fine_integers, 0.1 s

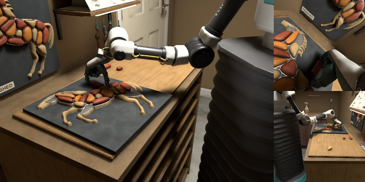R 519 -380 42, 0 0 -100, 81 -59 0, 55, tips 15 -1 124, 15 95 126, 6 43 74, -10 40 66, -22 39 60. Base. Camera 526 513 471, -17 -86 -47, -98 20 -1
51947,-38040,4151,-27969,-14281,-44,5512,1476,-99,12410,1506,9510,12554,572,4316,7449,-1019,3997,6582,-2162,3863,5977,0,0,0

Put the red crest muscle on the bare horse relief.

51949,-38037,4154,-27968,-14302,-65,4462,1476,502,12410,1506,8410,12554,570,4317,7460,-1024,3987,6582,-2137,3867,5982,0,3,1
